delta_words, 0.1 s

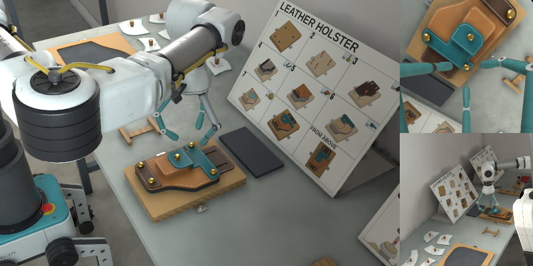R -16 644 746, 0 100 0, -62 0 78, 60, tips 0 -36 183, 32 18 187, -32 18 188. Base. Camera 704, 0 64 76, 100 0 0

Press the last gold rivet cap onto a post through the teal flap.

R down 10 tipaway 0 close 6t500505487i497498487m503498487 B500500500
